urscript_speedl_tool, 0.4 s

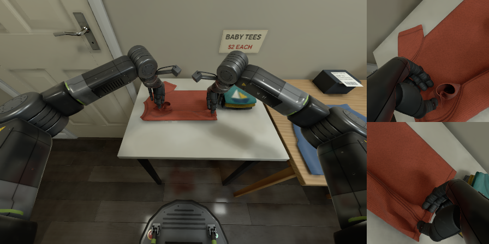R 125 427 391, 2 95 -31, -7 31 95, 23, tips 15 26 125, 21 65 125, 4 65 125, -12 65 121, -28 67 109. L -107 423 416, -2 95 -31, -6 -31 -95, 21, tips 15 -28 125, 21 -64 126, 4 -65 125, -12 -65 122, -28 -67 110. Base. Camera 1238, 0 81 59, 100 0 0

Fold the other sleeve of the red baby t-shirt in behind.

speedl(in_tool([-0.001, 0.015, -0.008, -0.19, 0.01, 0.00]), a=5) # right
rq_move(174) # right
set_thumb([0.001, -0.011, 0.000]) # right
set_index([-0.001, 0.012, 0.000]) # right
set_middle([0.000, 0.012, -0.001]) # right
set_ring([0.000, 0.012, 0.000]) # right
set_little([0.000, 0.012, 0.000]) # right
speedl(in_tool([-0.001, -0.022, -0.005, 0.18, 0.01, 0.00]), a=5) # left
rq_move(176) # left
set_thumb([-0.001, 0.011, 0.000]) # left
set_index([0.000, -0.011, 0.000]) # left
set_middle([0.000, -0.012, 0.000]) # left
set_ring([0.000, -0.009, 0.000]) # left
set_little([0.000, -0.009, 0.000]) # left
set_base([0.000, 0.000, 0.000])
